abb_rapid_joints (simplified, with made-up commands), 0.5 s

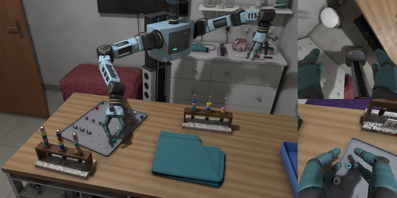R joints 110 106 -121 89 -120 43 -51, 414 -709 916, 49 -43 -76, -67 -75 0, 27, tips 19 -22 131, 19 22 131, -19 22 131, -19 -21 131. L joints 114 27 -96 62 -73 104 -54, 562 184 1140, 0 0 -100, 0 -100 0, 112, tips 19 66 131, 19 -66 131, -19 -66 131, -19 66 131. Torso joints 691. Base. Camera 1225 -1138 1657, -67 53 -52, 62 78 0
T_ROB_R: MoveAbsJ [110.2,106.4,-120.8,89.0,-120.5,43.3,-50.8], v10, fine, tool0;
T_ROB_R: g_MoveTo 27.0;
T_ROB_R: Set_thumb [18.6,-21.6,131.2];
T_ROB_R: Set_index [18.6,21.6,131.2];
T_ROB_R: Set_middle [-18.6,22.1,131.3];
T_ROB_R: Set_ring [-18.6,-21.5,130.9];
T_ROB_L: MoveAbsJ [113.9,27.1,-96.5,62.2,-73.2,103.8,-54.0], v10, fine, tool0;
T_ROB_L: g_MoveTo 111.7;
T_ROB_L: Set_thumb [18.6,66.1,131.0];
T_ROB_L: Set_index [18.6,-66.1,131.0];
T_ROB_L: Set_middle [-18.6,-66.1,131.0];
T_ROB_L: Set_ring [-18.6,66.1,131.0];
Set_torso [691.2];
Set_base [0.0,0.0,0.0];

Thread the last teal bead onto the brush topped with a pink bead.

T_ROB_R: MoveAbsJ [109.4,106.0,-121.9,87.9,-120.5,41.5,-50.2], v30, fine, tool0;
T_ROB_R: g_MoveTo 27.1;
T_ROB_R: Set_thumb [18.6,-21.5,130.7];
T_ROB_R: Set_index [18.6,21.7,131.2];
T_ROB_R: Set_middle [-18.6,21.7,131.1];
T_ROB_R: Set_ring [-18.6,-21.8,131.0];
Set_base [0.2,0.0,0.0];
